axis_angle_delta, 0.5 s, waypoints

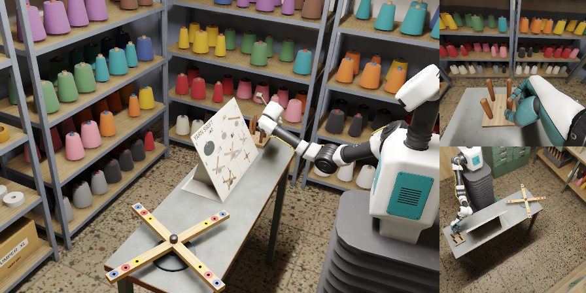R 558 -565 119, 49 -24 -84, -43 -90 0, 13, tips 15 26 124, 16 66 125, 6 43 74, -10 40 66, -21 39 59. Base. Camera 242 1142 1044, 25 -81 -52, -94 -33 6

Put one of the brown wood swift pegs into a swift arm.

position: 0.1 -0.1 0.0; rotation: 0.61 0.64 -0.46 0.1; gripper: 1.0; thumb: 0.0 0.3 0.0; index: 0.0 -0.2 0.0; middle: 0.0 0.0 0.1; ring: -0.1 0.0 0.0; little: 0.0 0.0 0.0
base: 0.0 0.0 0.0
